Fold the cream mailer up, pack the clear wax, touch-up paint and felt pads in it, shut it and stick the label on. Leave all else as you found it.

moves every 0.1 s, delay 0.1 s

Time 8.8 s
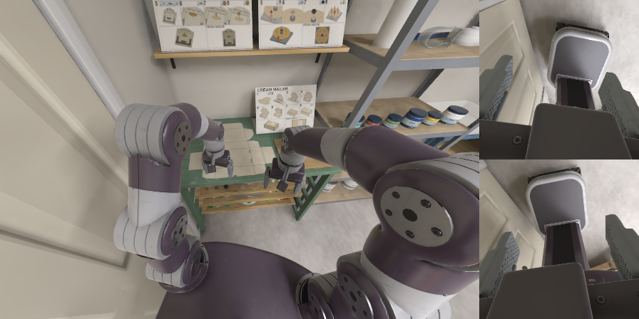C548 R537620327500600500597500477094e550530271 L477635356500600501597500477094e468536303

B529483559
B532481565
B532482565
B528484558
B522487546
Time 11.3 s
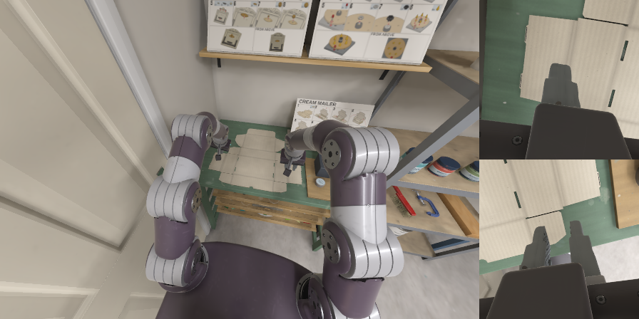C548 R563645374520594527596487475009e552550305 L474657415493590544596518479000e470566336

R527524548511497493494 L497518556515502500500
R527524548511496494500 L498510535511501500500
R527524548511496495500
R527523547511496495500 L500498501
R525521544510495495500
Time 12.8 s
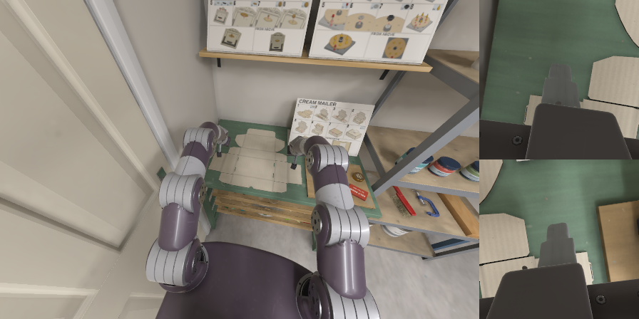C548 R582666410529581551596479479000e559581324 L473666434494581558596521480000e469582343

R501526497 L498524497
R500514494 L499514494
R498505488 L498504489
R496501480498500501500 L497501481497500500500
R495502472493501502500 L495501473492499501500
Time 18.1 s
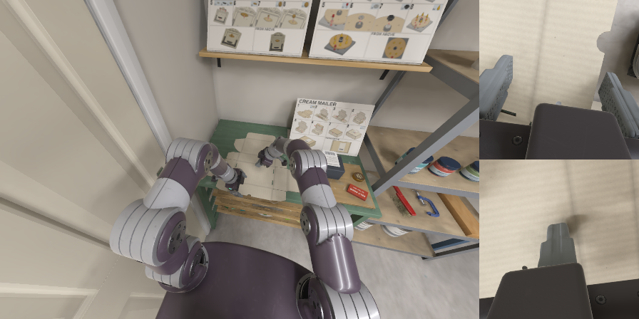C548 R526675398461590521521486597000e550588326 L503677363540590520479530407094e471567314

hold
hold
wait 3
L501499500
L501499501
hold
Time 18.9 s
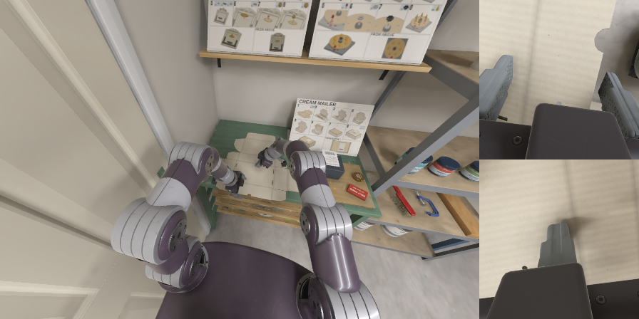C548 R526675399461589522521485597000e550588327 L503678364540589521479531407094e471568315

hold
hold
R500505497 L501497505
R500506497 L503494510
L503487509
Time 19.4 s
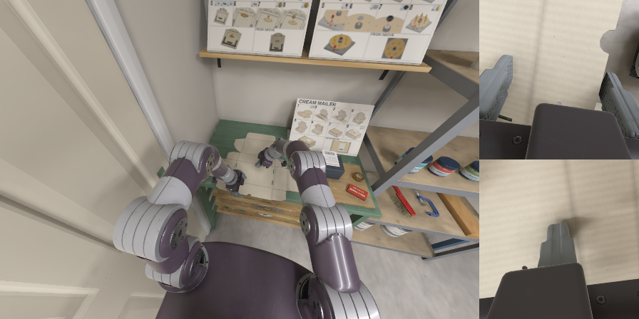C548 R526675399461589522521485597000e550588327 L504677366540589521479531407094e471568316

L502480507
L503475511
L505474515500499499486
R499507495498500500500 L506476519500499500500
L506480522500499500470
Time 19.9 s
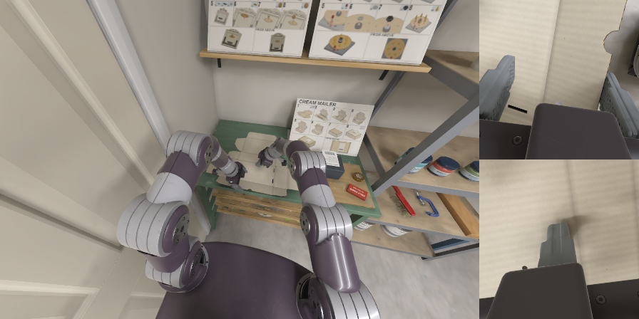C548 R526675400462590524522484596000e550588328 L505666371539590519478529407081e472560318

L503488521497499500500
L499494520493499501489
L499500521490499502500
L502505521489500502495
L504510520493500502500
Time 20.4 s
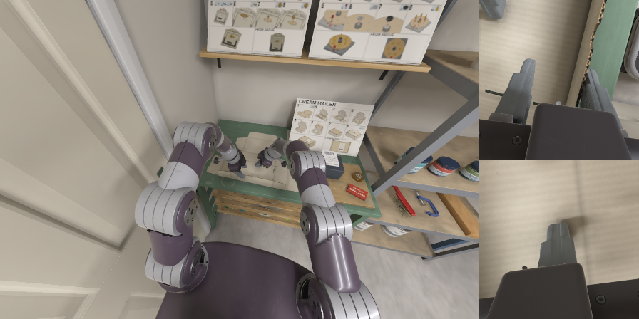C548 R526675399462590523522485596000e550588327 L505663381537593505478514404045e473563329

L504513518498500501495
L503511511
L500506502
L497502488498499501500
L496502476494499502489
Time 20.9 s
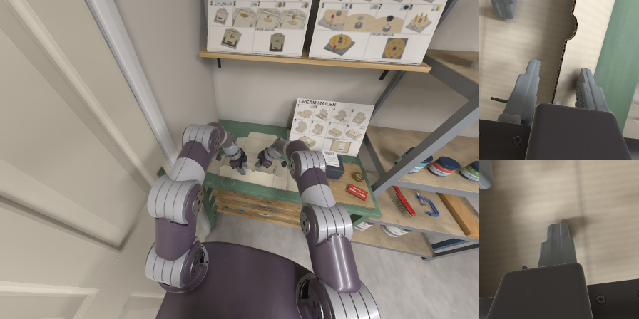C548 R526675399462590523522485596000e550588327 L506667383535594501478510403040e474568332

L498509468495500504500
L501516466498500505500
L501512477500500504470
L500504490
L499502495498500501500
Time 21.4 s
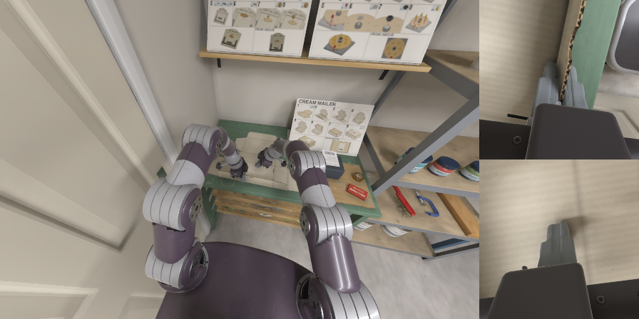C548 R525675399461590522522486597000e549588327 L506672372530596499478505403007e476565329

hold
hold
hold
R500491499 L498501496
R501475498 L496501497
R502457496 L486500503499500500500
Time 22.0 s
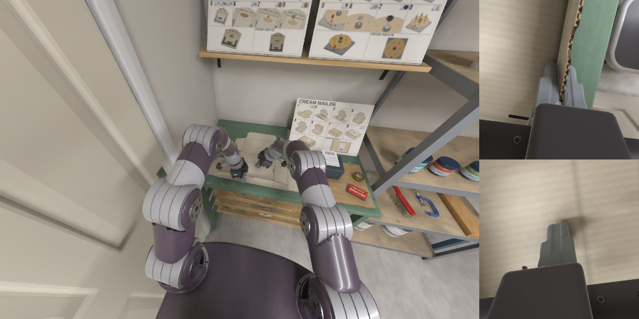C548 R526673398462590522522486597000e549584326 L505671371529596498477504403007e476565328

R504450490 L477500507499501500500
R510456477499500498500 L482500506
R517469462497501496500
R523482452496501494500
R526490448495501494500
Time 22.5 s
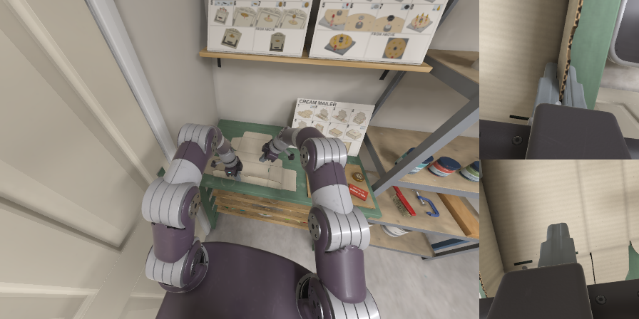C548 R531653387465591521523486596000e552561314 L499672374529596496476503403007e473566330

R526495447495501494500 L500500499
R525499447495501493500
R522512452496500494500
R519526460497500496500
R512541475497500497500
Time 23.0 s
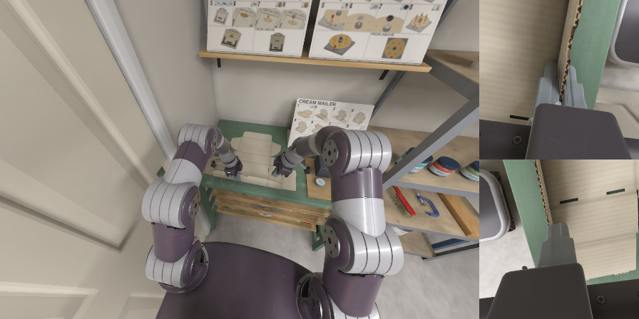C548 R544655361475596516523490597000e556551304 L499672374529596497477504403007e473566330

R506547491
R507533510
R510512524
R505501532
R496499534
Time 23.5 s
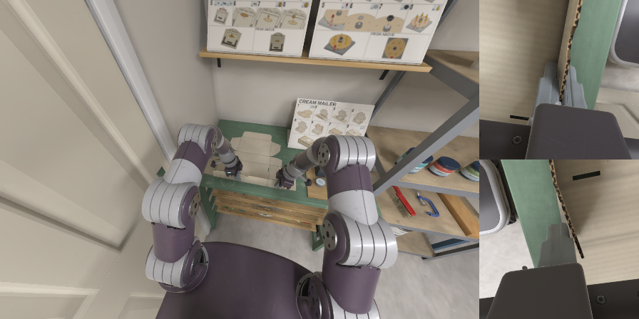C548 R548670364477596513523492597000e557562313 L499672374529596497477503403007e472566330

R484499532
R474499527
R469499518
R467499508
R466499497
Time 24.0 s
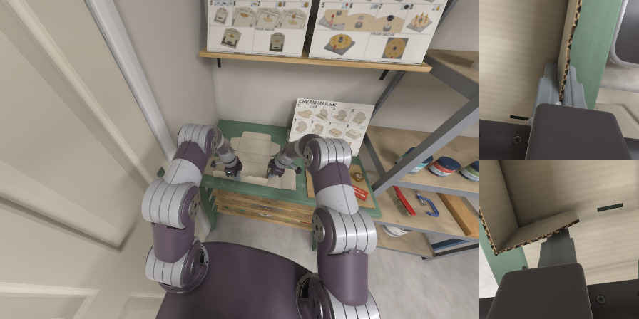C548 R537670378477597513523492597000e550568318 L499672374529596497477504403007e472566330

R468499489501500501500
R475499483
R483498482
R491493488
R498487495
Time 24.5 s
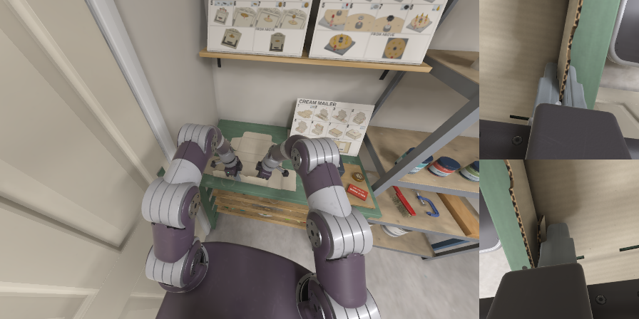C548 R524669372477596515523491597000e544565315 L498672373529596496475503403007e472566330

R504472501
R511462505501500500500
R525469514503500500500
R537484522505500500500
R543496527507500500500
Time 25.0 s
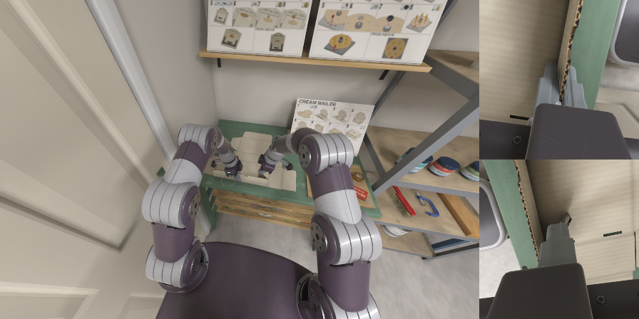C548 R531656376477596517523488597000e549559312 L499672374529596497476504403007e473566330

R544500527508499499500
R544501527508499499500
R544500527508500499500
R545501527509500499500
R543503527509500499500 L500499499500500499500
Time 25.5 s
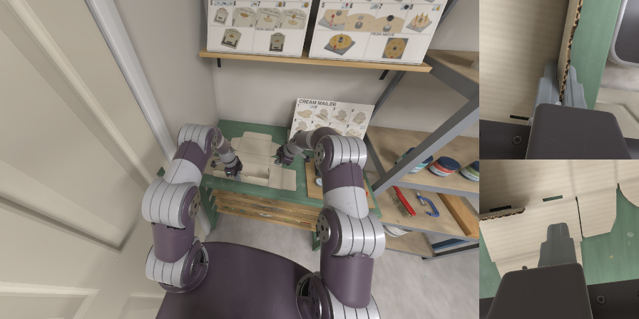C548 R554656391477593530522475594000e561566316 L499672374529596497477504403007e472566330

R538511527507500499500 L499493499499500495500
R531521527506500500500 L498486500497500489500
R517533524 L496483501497500487500
R501537520 L496484501497500487500
R482519516 L497489500
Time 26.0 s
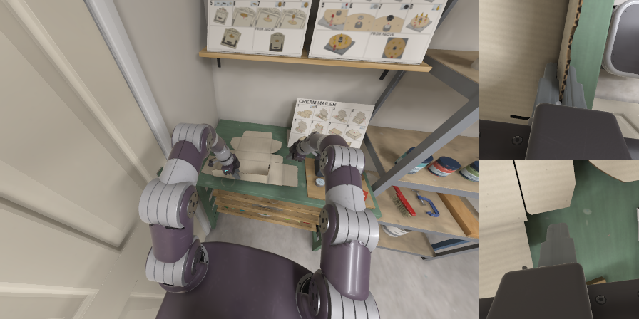C548 R569667405477590537521467592000e568585324 L497666374542591494477504403007e466565330

R470496513 L499496499
R474490507 L502505498501500504500
R482496501 L505512497502501509500
R485503499 L507516498503502510500
R484502499501500500500 L505517498503502511500
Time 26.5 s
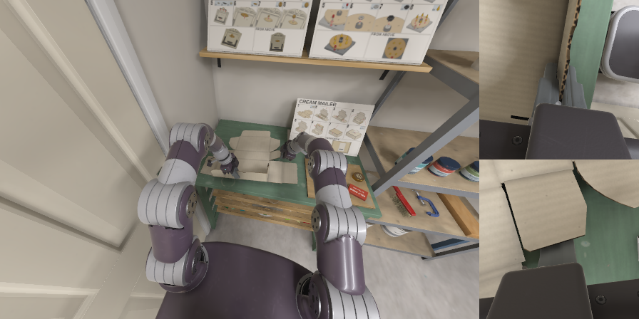C548 R558668410477590538522466592000e562586326 L498668374537593495478503402007e470565330

R479494497 L502510498
R473486496 L501503498500501502500
R469490499
R467498504
R470508507
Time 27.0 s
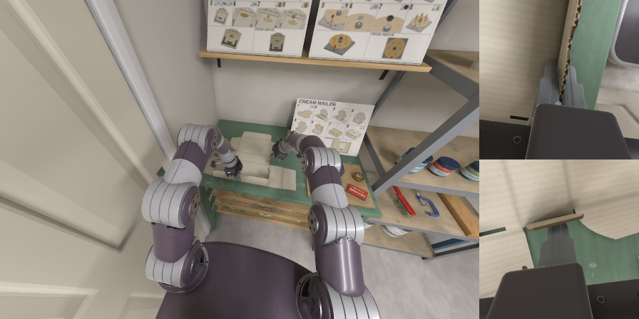C548 R545665410478589539522465591000e554583326 L499672374529596497477504403007e473566330

R473516506
R480520504
R487519502
R493513500
R497505499
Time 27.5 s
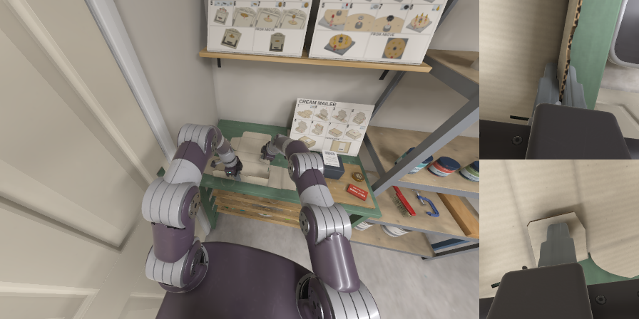C548 R534674412478589539522466591000e549592328 L499672374529596496477503403007e472566330

hold
hold
R497480499
R497458499
R504448495
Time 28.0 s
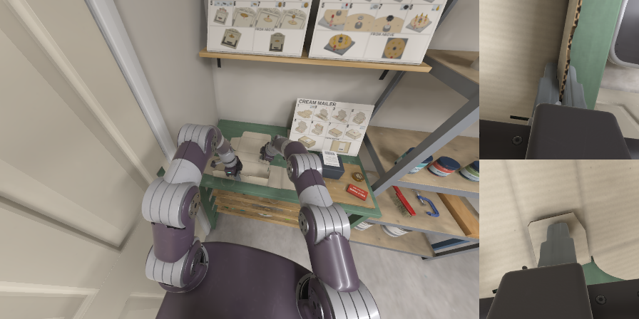C548 R533669413478589539522465591000e549586326 L499672374529596496477503403007e472566330

R514455487498500500500
R528471477496500500500
R539487470495500500500
R543496466494500500500
R544498465493500500500
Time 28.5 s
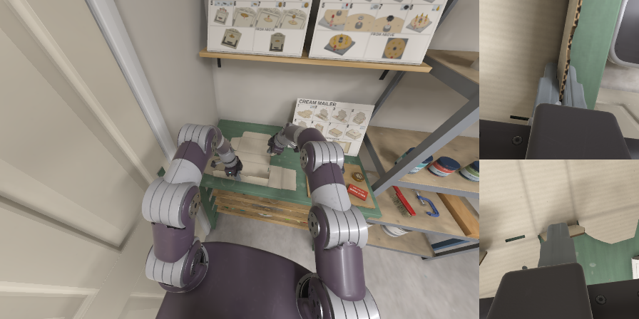C548 R546653403478591535522470593000e557570319 L499672374529596496477503403007e472566330

R544499464493501500500
R544499464494501500500
R544499464494500499500
R544499465493500499500 L500500499500500499500
R542502464493500500500 L499493499499500494500
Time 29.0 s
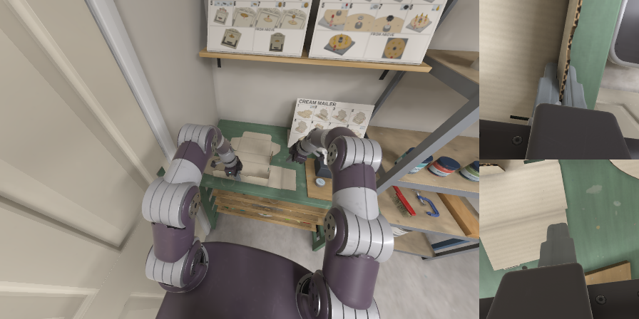C548 R568653385478594526523479595000e568562312 L499672374529596496477503403007e472566330

R538508464494500500500 L497484499497500488500
R522522466 L495479500496500485500
R504530472498500499500 L494481500496500485500
R482513487 L496488501498500490500
R466488501 L499497500499499497500
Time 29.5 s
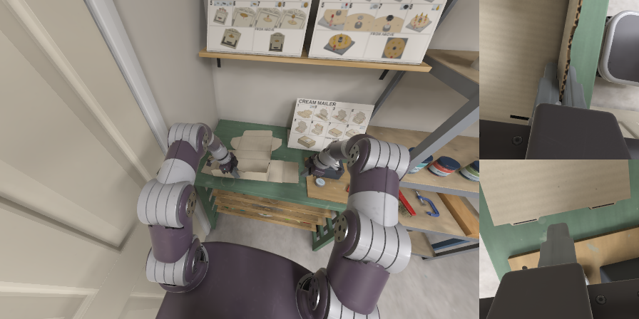C548 R579663369478596519523486596000e573561309 L497664374548587492477504403007e464565330

R467480505 L502507498501500505500
R473486503 L506514497502500511500
R475493504 L507518497503500514500
R470495505 L506518498503500513500
R463490507 L503512499503501508500
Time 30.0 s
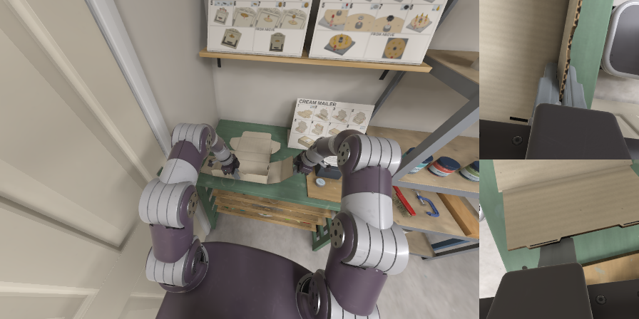C548 R563656372478596519523486596000e563557308 L498670374533594495477503403007e471566330

R458483508 L501504499501501502500
R458484506
R464489504
R482485498
R498479492
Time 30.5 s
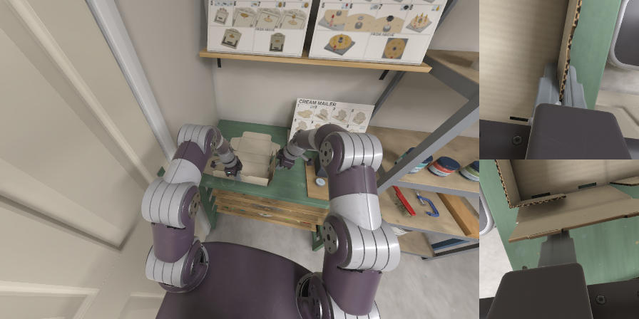C548 R544649375479596519523486596000e554554307 L499671374531595496477504403007e472566330

R501472488
R493470485500500501510
R476482480500500501506
R462499479499500501516
R457518488496499502500
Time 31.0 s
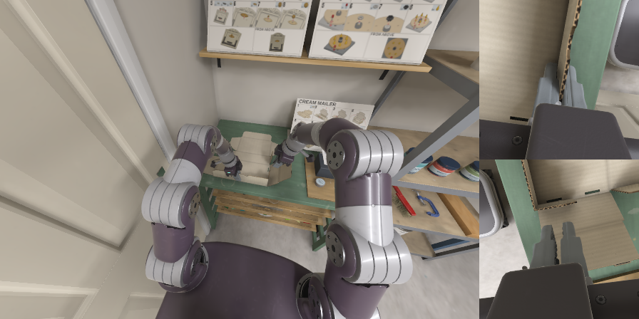C548 R538638368478596520524486596005e550546298 L499671374531595496477504403007e472566330

R458532499494499503514
R460540507494500504500
R464538508495500504500
R478524505497500503500
hold
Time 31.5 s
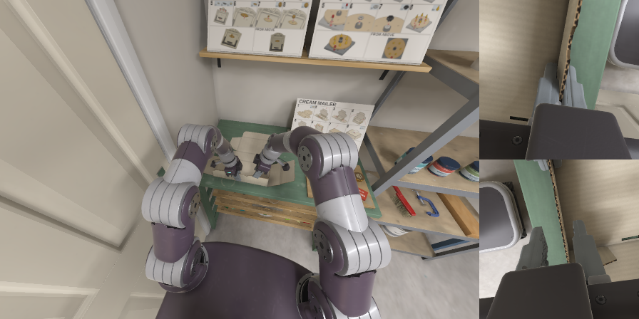C548 R517655368473596510523497597030e542558309 L499671374530595496477504403007e472566330

hold
hold
hold
hold
R500500500
R501500501
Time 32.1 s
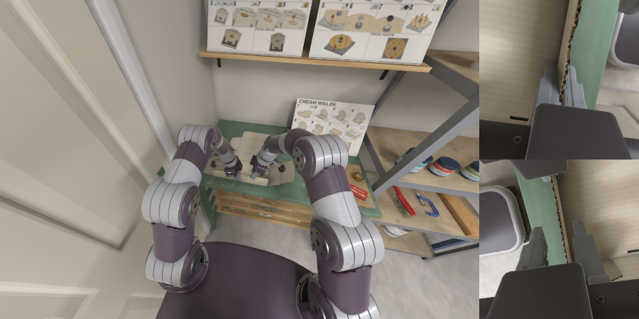C548 R517656369473596510523497597030e542558309 L499671374530595496477504403007e472566330

hold
hold
R500499499
hold
R501510499
R501528499
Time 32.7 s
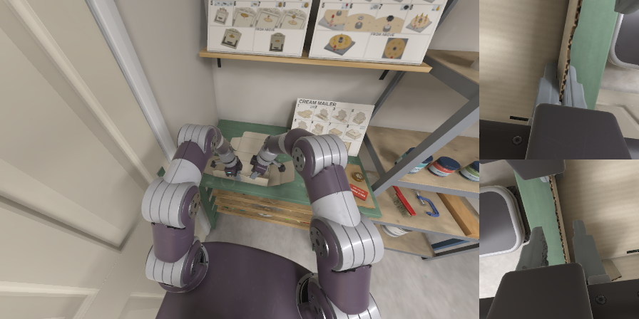C548 R517658369473596510523497597030e542559310 L499671374530595497477504403007e472566330

R502539500
R501539500
R501528499
R501512499
hold
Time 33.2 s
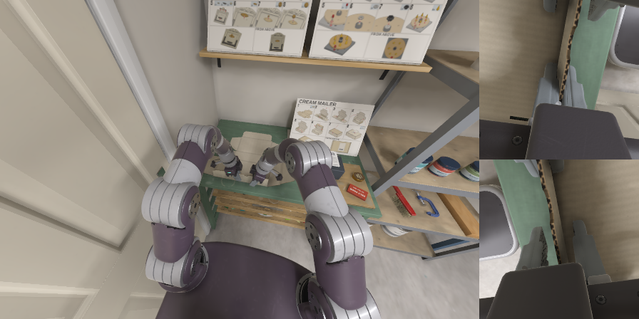C548 R517673369472596510523497597030e541569316 L499671374530595496477504403007e472566330

R500500499
R500500500500500500470 L500502499500500501523
hold
hold
L500502499
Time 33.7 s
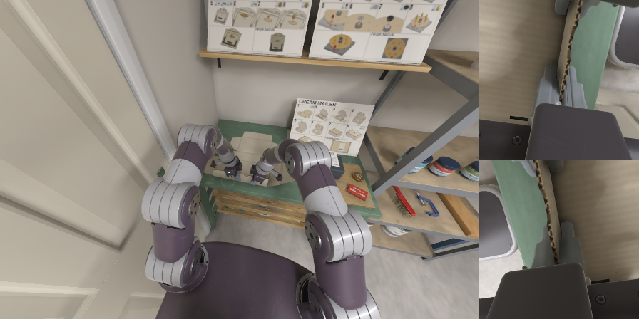C548 R517674370472596510523497597007e541569316 L499671374530595496476504403007e472566330

hold
hold
hold
hold
L500491499
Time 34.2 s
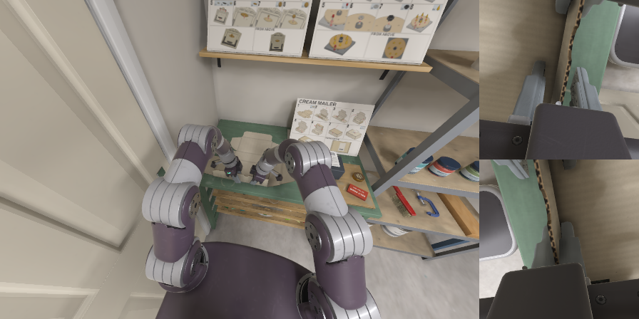C548 R517674369473596510523497597007e541569316 L499672374529595496477503403030e472566330

L500477499
R505499497 L498464499
R514499495 L494456499
R521499494 L484459498501500501479
R524499493 L470469497503500502500
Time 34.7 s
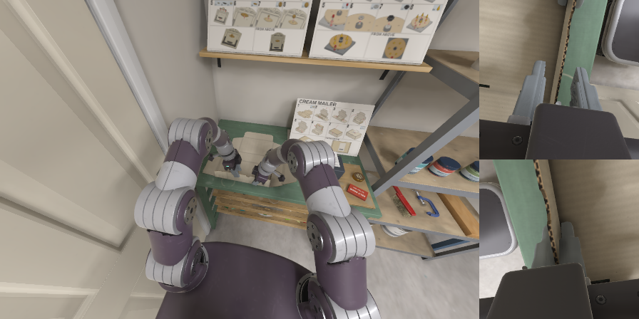C548 R522674368472596510523496597007e544568315 L495655374529596498477505403012e470556323

R523499493 L463489497504500502488
R522499493 L465514497503500501500
R517499495 L475533498
R509500498 L488544498
R503500499 L498538507501500501500
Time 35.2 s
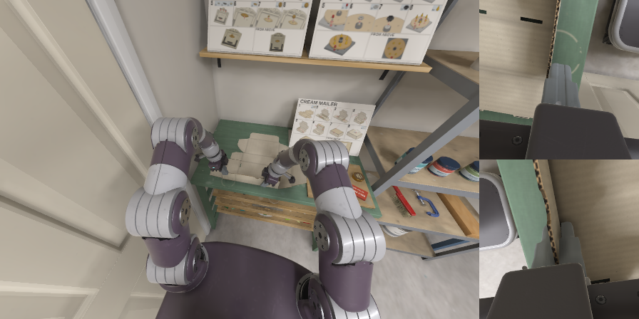C548 R531673366472596510523496597007e549566314 L481664373528596501477508403000e463559324

L502519521
L507504529
L515499530
L524499524
L533499517
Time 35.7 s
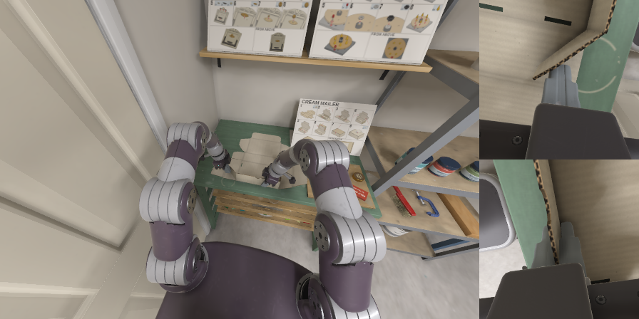C548 R531674366473596510524496597007e549566314 L487669386527596501476508403000e467568333

L537499507
L536499497
L531499487
L527499478
L520499474
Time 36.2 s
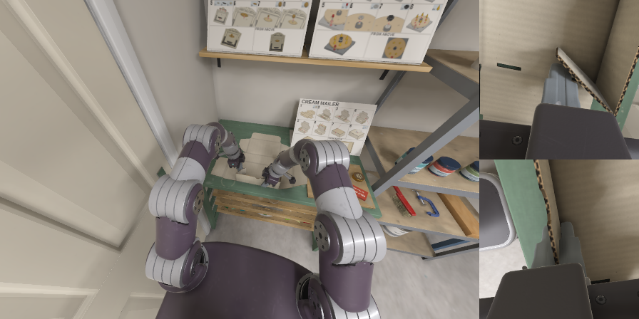C548 R531674365472596510523497597007e549566314 L504669384527596502477509403000e476568331

L512499473
L505496480
L501490491
L500490498
L499494499
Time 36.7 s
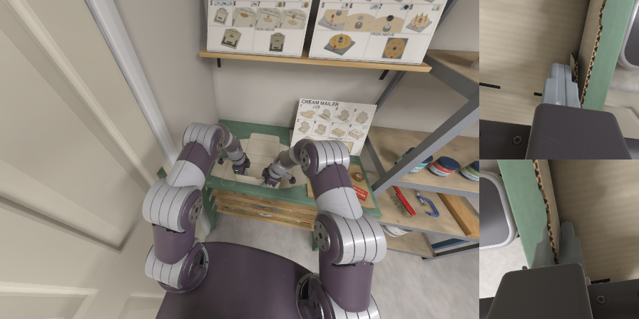C548 R531673365472596510523496597007e549566314 L507666376527596503477509403000e477563327

hold
L500499499
hold
L499489501
L496470505
L490465516502500499500
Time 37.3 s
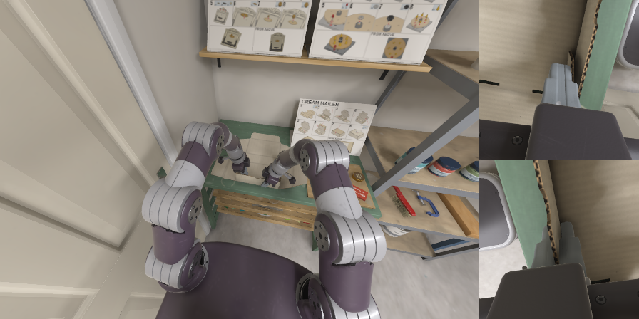C548 R531674365472596510523497597007e549566314 L507663377527596502477509403000e476560325

L482477529504500498500
L477490540506500497500
L474498543507500497500
L474501543507500497500
L474501543508500497500
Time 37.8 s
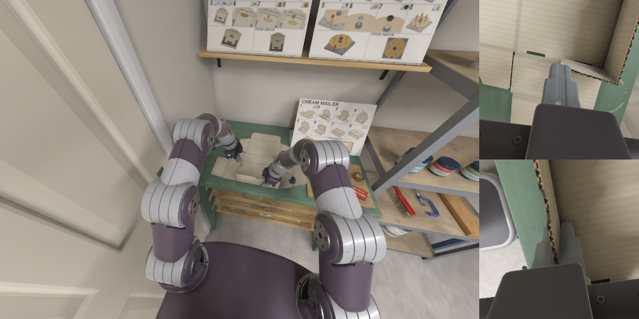C548 R531674365472596510523496597007e549566314 L496654395531594510477518404000e469564332

L474501543508500497500
L474501543508500497500
R501497498501500503500 L477507542508499497500
R503493498502499508500 L482516540507499498500
R504490498502499513500 L492527533505500499500
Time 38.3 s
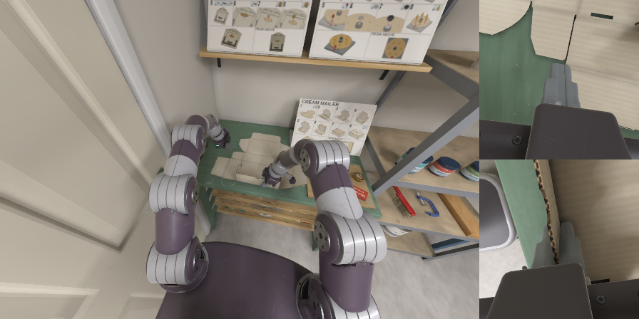C548 R531673365470595511523496597007e551565313 L483657418537591522478531407000e461580343

R505489498502500514500 L503537522503500499500
R505491499502500511500 L517531512
R503495499501500506500 L530510502
R500500499500501499500 L531495497
R498505498498501492500 L521493495
